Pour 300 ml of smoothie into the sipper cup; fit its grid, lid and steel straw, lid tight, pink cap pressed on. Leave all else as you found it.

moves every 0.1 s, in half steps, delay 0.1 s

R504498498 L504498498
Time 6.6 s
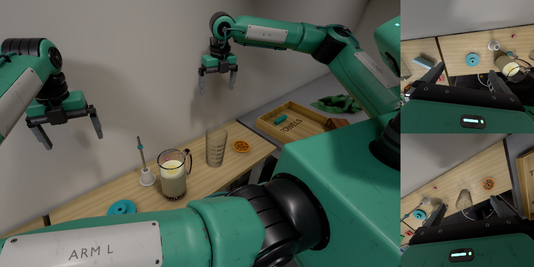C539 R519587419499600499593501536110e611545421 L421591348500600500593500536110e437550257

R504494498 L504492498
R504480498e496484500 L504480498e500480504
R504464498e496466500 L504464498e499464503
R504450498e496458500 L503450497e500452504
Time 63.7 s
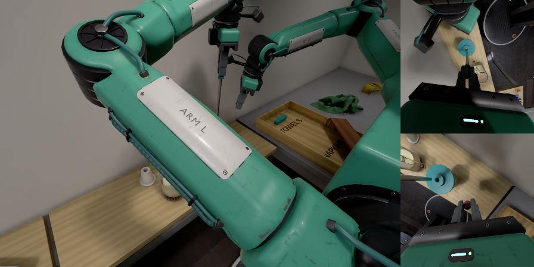C539 R545598415479598503517500598017e647527437 L521562397499600500512500401008e471527321

R587464512 L500510496
R579466512
R561474509
R538484504
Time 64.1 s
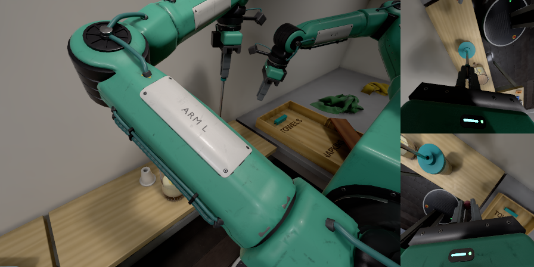C539 R564591417479598503517501598017e667531434 L522564397500600500512500401008e471528321

R516492501
hold
hold
hold
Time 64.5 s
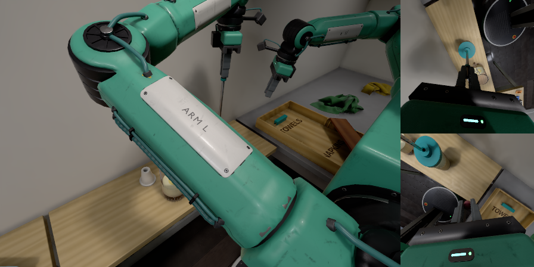C539 R567590418479598503517500598017e669532434 L522564397500600500512500401008e471528321

hold
hold
R498498496
R498498494 L498498494
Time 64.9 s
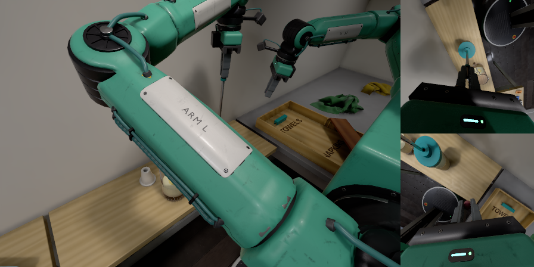C539 R567590418479598503517500598017e669532434 L522564397500600500512500401008e471528321

hold
hold
hold
hold
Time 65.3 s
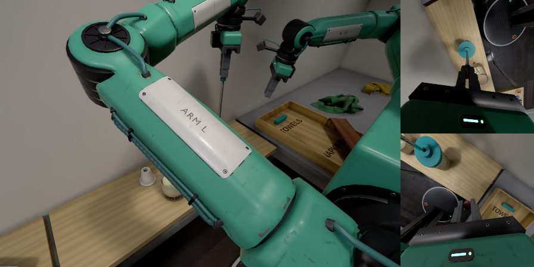C539 R567590418479598503517500598017e669532434 L521564396500600500512500401008e470528321

hold
L500500496
hold
hold
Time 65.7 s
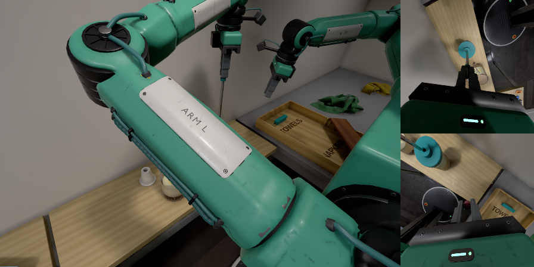C539 R567590418479598503517500598017e669532434 L521564396500600500512500401008e470528321

hold
L496504498
L492510498
L492514498
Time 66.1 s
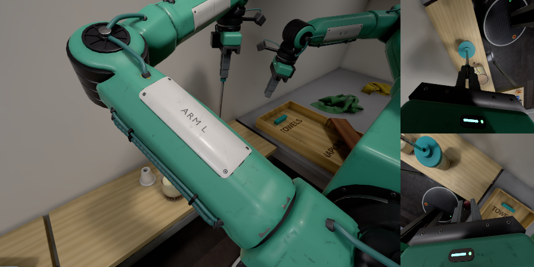C539 R567590418479598503517500598017e669532434 L521565397500600500512500401008e470529321

L494514496
L498514496
L500512498
L502512498
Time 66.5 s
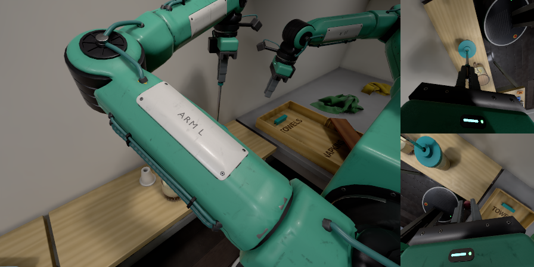C539 R567590418479598503517500598017e669532434 L520569397500600500512500401008e469531320

L502512496
L500510496
R498500498
hold
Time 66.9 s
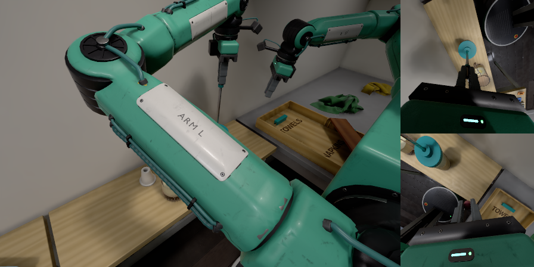C539 R567590418479598503517500598017e669532434 L520570397499600500512500401008e469532320

hold
L500502496
L500496496
L498494496
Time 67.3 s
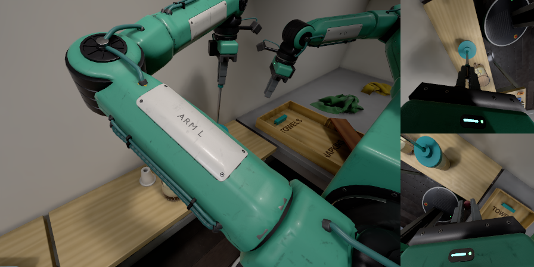C539 R567590418479598503517500598017e669532434 L520570397500600500512500401008e469532320

L498492496
hold
hold
hold
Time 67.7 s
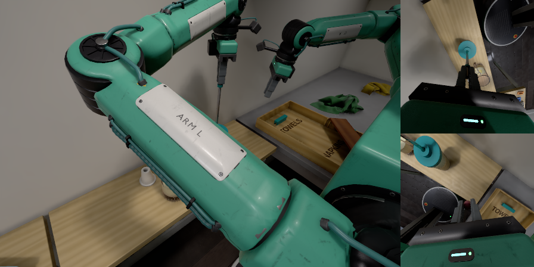C539 R567590418479598503517500598017e669532434 L520569397500600500512500401008e469532320

hold
L500500496
L500506496500502500500
L500506496500514500500
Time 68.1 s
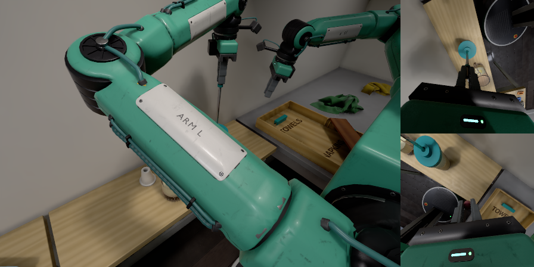C539 R567590418479598503517500598017e669532434 L520570397500600500511500401008e469532320

L500510496500526500500e498508502
L498512498500536500500e498512504
L498512498498540500500e498514504
L498514498498540500500e498516506
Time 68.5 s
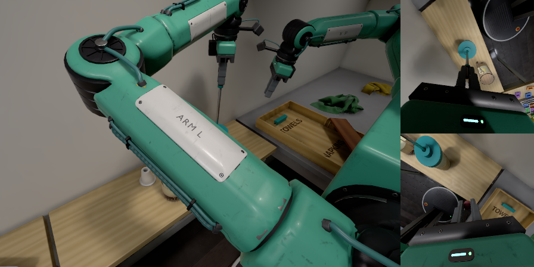C539 R567590418479598503517500598017e669532434 L520570397499600501494501400008e468533320

L500514498500536500500e496516502
L500512496500522500500
hold
hold
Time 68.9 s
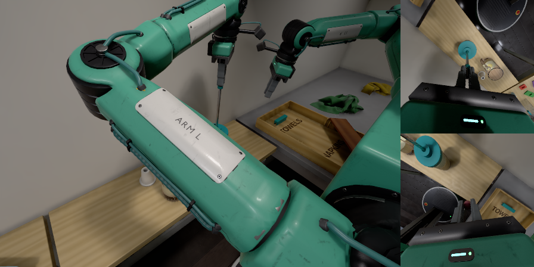C539 R567590418479598503517500598017e669532434 L520571397500600500471500404008e468534321

hold
L498520498
L498532498
L498540498
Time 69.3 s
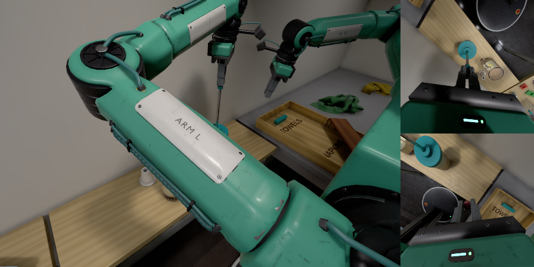C539 R567590418479598503517500598017e669532434 L520572397500600500470500404008e468536321

L500544498
L500552498
L498560496
L498566496
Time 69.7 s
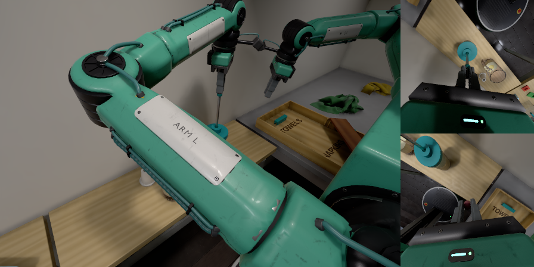C539 R567590418479598503517500598017e669532434 L520579397499600500470500404008e467539321

L498570498e490534499
L498572498e494532502
L498570498e494534502
L500570498
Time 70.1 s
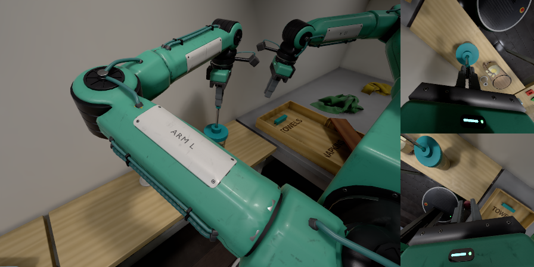C539 R567590418479598503517500598017e669532434 L520593397500600500470500404008e465546321

L500568496
L498566496
L498562498
L498552498
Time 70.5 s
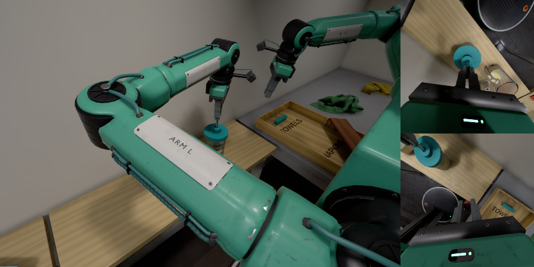C539 R567590418479598503517500598017e669532434 L520605397500600500470500404008e464553322

L500540496
L500534496
L498530498
L498522498
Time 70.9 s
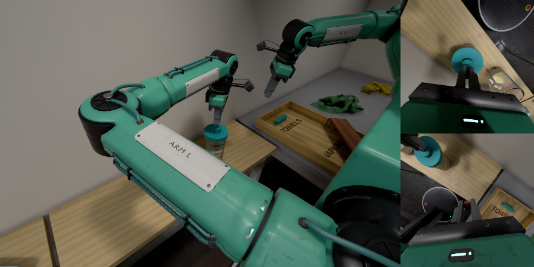C539 R567590418479598503517500598017e669532434 L520611397500600500470500404008e464556322

hold
R498500498500502500500
hold
hold
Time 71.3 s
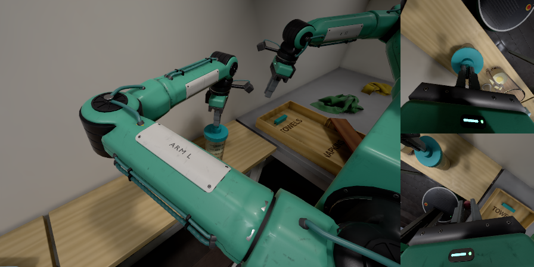C539 R567590418479598503518500598017e668532434 L520611397500600500470500404008e464556322

L500520498500500500522
hold
L500514498
R502496496
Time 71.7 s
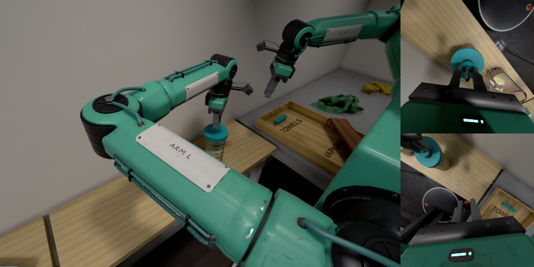C539 R566590418479598503518501598017e668532434 L520614397500600500470500404030e464557322

hold
hold
L498496498
L498484498
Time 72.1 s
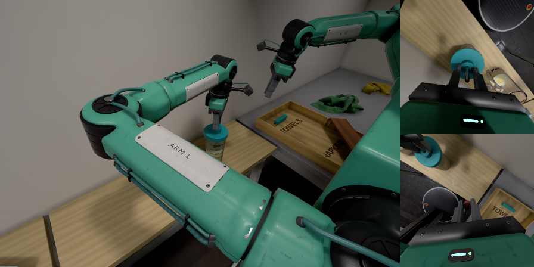C539 R567590418479598504518500598017e669532434 L520613397500600500470500404030e464557322

R498498496 L500468496e502480500
R486498491e480486501 L502450496e502470502
R469496484 L500440496e504468500
R449496473 L495442488
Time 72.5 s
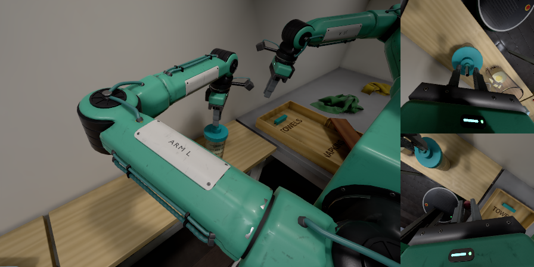C539 R565590417479598503518500598017e665529434 L520605397500600500470500404030e464551321

R430498466 L487450479
R414498460e400470507 L470468456
R408494457e390468500 L452484432500500500540
R405494453e390474496 L446492419500500500540
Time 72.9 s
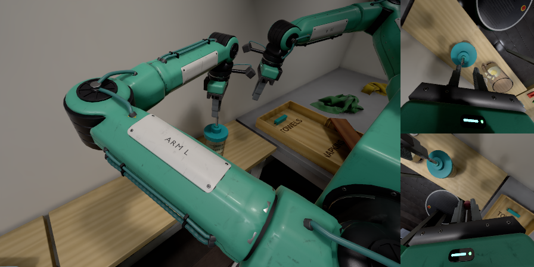C539 R549589410480598503518500598017e644522435 L515596390500600500470500404031e459548313

R405496453e391480490 L446494415500500500540
R410496457e395486485 L446494415500500500540
R418496460e405492483 L446494415498500500530
R434500469e425498486 L446494417
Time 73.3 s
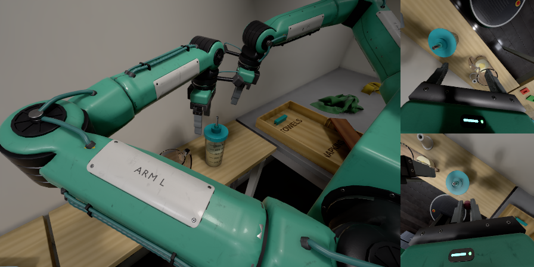C539 R528589401480598503518500598017e621518432 L503595372500600501470501405109e449548293

R455506478e447502491 L446494419
R477512487 L448494419
R494516494 L450494418
R502510500 L452494426
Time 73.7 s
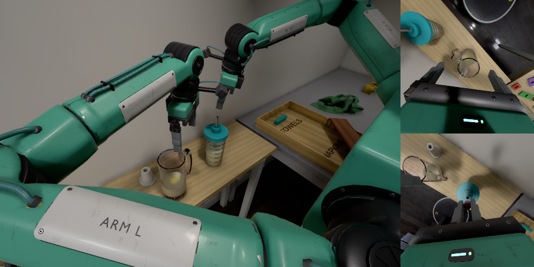C539 R519591397480598504518500598017e614519431 L490594354500600500470500404110e445550271

L459494436
L472496453e499502442
R502498500 L482496471
L493496486
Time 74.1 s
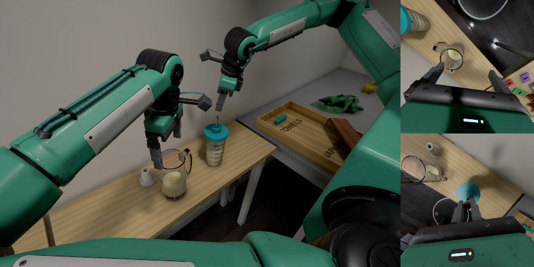C539 R519592397480598504518500598017e614519431 L482594342500600500470500404110e444551257

L500498496
hold
L502498500
hold
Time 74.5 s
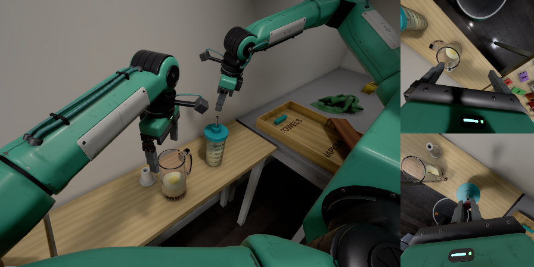C539 R519592397480598503518500598017e614519431 L481593341500600500470500405110e444552256

hold
R504498500 L504498502
R506500502
L504498502
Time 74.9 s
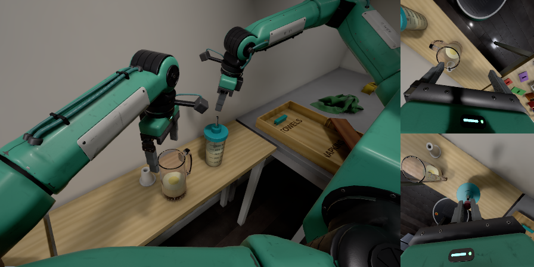C539 R519592397480598504518500598017e614519431 L481593341500600500470500404110e444551257

hold
hold
hold
hold
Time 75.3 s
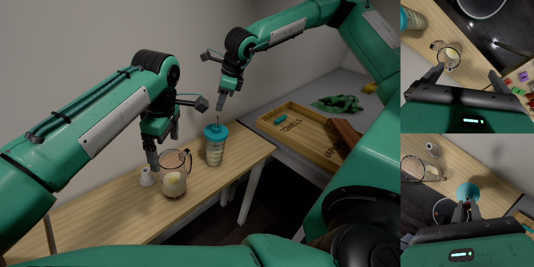C539 R519592397480598504518500598017e614519431 L481593341500600500470500404110e444551257

hold
hold
R500508500
R496518498
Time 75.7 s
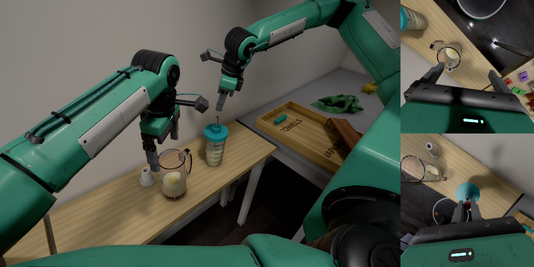C539 R519592397480598504518500598017e614519431 L481593341500600500470500404110e444551257

R496524498
R496524500
R500520500
R502514500
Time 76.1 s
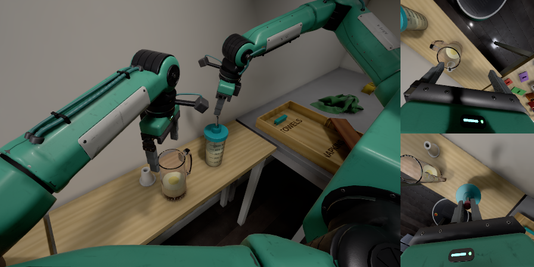C539 R518597397480598503518500598017e611522432 L481593341500600500470500404110e444551257

R502510498
R502510498
R504512500
R504512500
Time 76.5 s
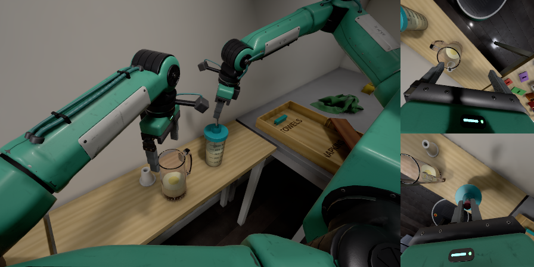C539 R518600397480598504518500598017e611523432 L481593341500600500470500404110e444551257

hold
hold
hold
R502506500
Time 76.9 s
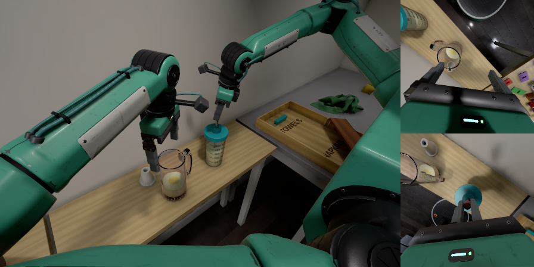C539 R518602397480598504518500598017e611524432 L481593341500600500470500404110e444551257

R500516500e492504498
R500520498
R500528500
R500534500
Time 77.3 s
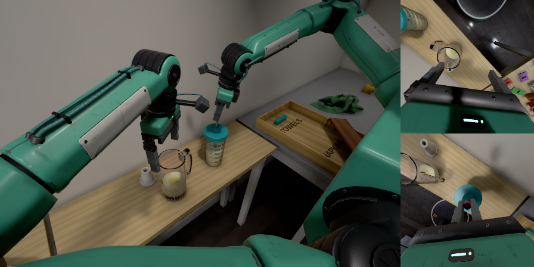C539 R518602397479598504519500598017e610523432 L482593341500600500470500404110e444552257

R500540500
R500542500
hold
R502524498
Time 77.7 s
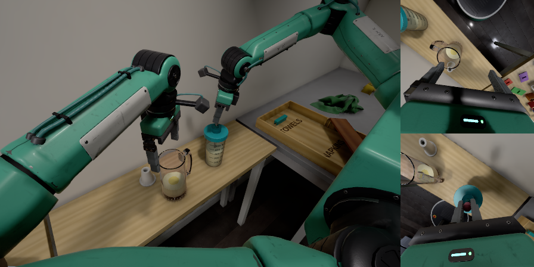C539 R517605397479598504518500598017e609525432 L481594341500600500470500404110e444552257

hold
R504512500
R504498500
R504488498
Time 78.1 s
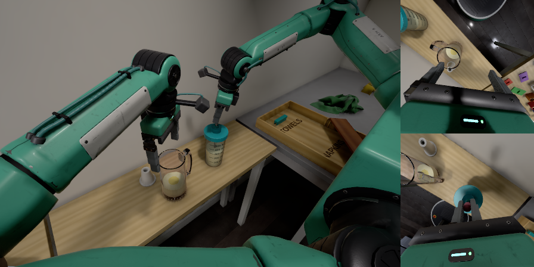C539 R518605397479598504518500598017e610525432 L481593341500600500470500404110e444552257

R504480498
R506478498
R504484500
hold
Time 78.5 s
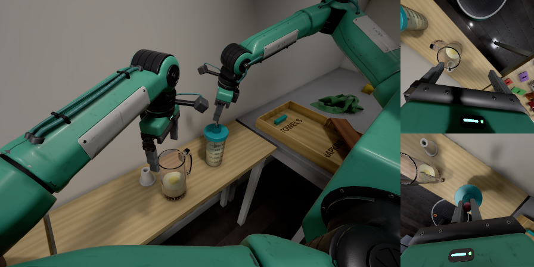C539 R518601397480598504518500598017e611524432 L481593341500600500470500404110e444552257

hold
hold
hold
hold
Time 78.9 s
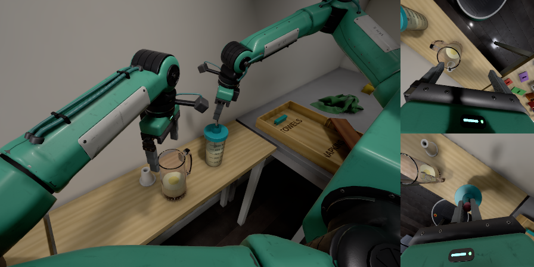C539 R518601397480598504518500598017e611524432 L481593341500600500470500404110e444552257

hold
hold
R502492498
R504486498
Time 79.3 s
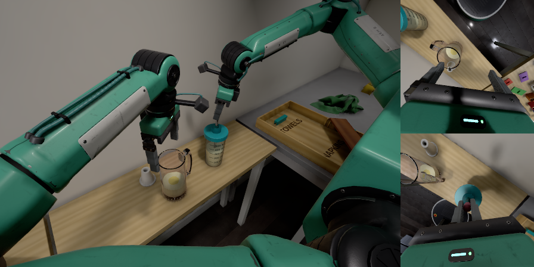C539 R518601397480598504518500598017e611523432 L481593341500600500470500404110e444552257

R504496498
R502512498
R502520500
R502518500e494504500
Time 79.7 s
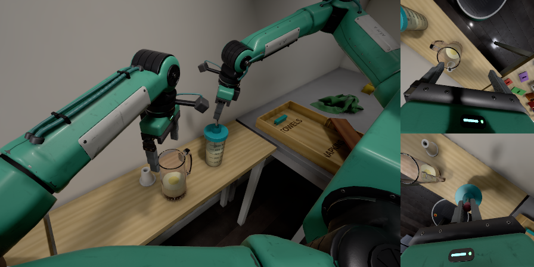C539 R518602397480598504518500598017e610524432 L481593341500600500470500404110e444552257

R504514500
R504512498
R502512498
R502512500
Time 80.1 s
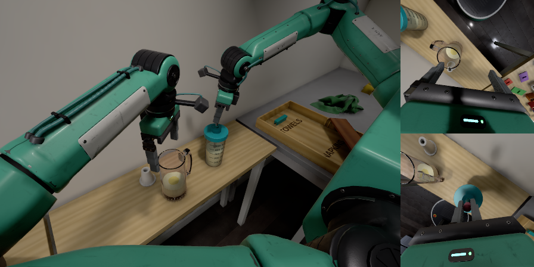C539 R518605397480598504518500598017e610524432 L481593341500600500470500404110e444552257

R504516500
R504520498
hold
hold
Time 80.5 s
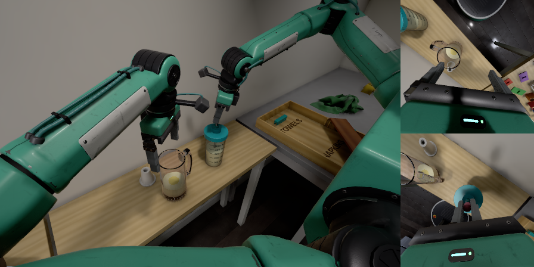C539 R518605397479598504519500598017e610525432 L481593341500600500470500404110e444552257

R504512500
R504504500
R504500498
R504498498
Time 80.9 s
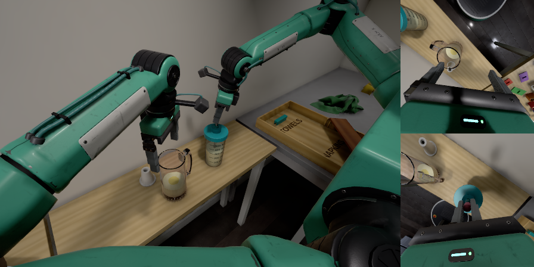C539 R518605397479598504518500598017e610525432 L481594341500600500470500404110e444552257

R504496498
hold
hold
hold
